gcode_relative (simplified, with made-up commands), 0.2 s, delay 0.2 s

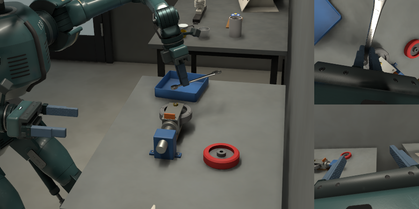R 438 -263 239, 92 38 -8, 39 -91 12, 110. L 488 267 122, 27 0 -96, 68 -71 19, 13. Base. Camera 1096 -1073 804, -41 79 -46, 89 45 -3

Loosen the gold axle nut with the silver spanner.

T2 G91 G1 X-11.4 Y-6.3 Z3.4 A2.6 B-1.7 C-7.6 S0.2
